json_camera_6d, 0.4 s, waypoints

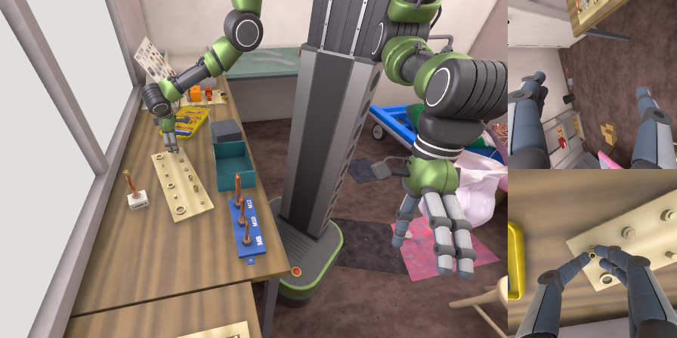R -318 -88 951, 4 80 60, 17 59 -79, 8, tips 0 -11 147, 12 11 145, -12 17 146. L 256 124 364, -14 99 -7, 12 8 99, 126, tips 0 75 145, 12 -74 147, -12 -74 147. Base. Camera 601, 1 -76 -65
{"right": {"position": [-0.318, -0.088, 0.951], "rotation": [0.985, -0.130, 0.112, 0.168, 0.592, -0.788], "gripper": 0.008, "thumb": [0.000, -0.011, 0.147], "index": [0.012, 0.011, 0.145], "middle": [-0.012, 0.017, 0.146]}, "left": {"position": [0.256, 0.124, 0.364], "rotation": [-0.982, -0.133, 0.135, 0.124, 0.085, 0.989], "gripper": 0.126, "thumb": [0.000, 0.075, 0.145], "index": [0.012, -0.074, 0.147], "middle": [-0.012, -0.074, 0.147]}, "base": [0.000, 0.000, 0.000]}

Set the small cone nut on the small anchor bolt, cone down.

{"right": {"position": [-0.296, -0.075, 0.882], "rotation": [0.907, -0.296, 0.301, 0.419, 0.549, -0.723], "gripper": 0.000, "thumb": [0.000, -0.009, 0.146], "index": [0.012, 0.008, 0.143], "middle": [-0.012, 0.017, 0.147]}, "left": {"position": [0.256, 0.124, 0.364], "rotation": [-0.982, -0.134, 0.134, 0.124, 0.084, 0.989], "gripper": 0.126, "thumb": [0.000, 0.075, 0.145], "index": [0.012, -0.074, 0.147], "middle": [-0.012, -0.074, 0.147]}, "base": [0.000, 0.000, 0.000]}
